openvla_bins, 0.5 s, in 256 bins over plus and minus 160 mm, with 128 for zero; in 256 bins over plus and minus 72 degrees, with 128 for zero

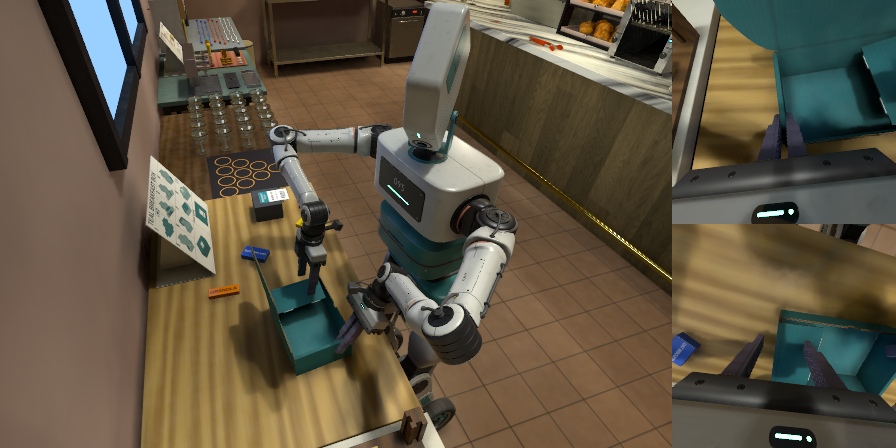R -92 178 1232, -13 80 59, 40 59 -70, 74. L 8 334 1087, -52 78 35, -40 -58 71, 9. Base. Camera 1008, 0 -77 -64

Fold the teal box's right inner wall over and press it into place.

130 138 142 120 108 151 99 128 128 128 128 128 128 17 128 128 128
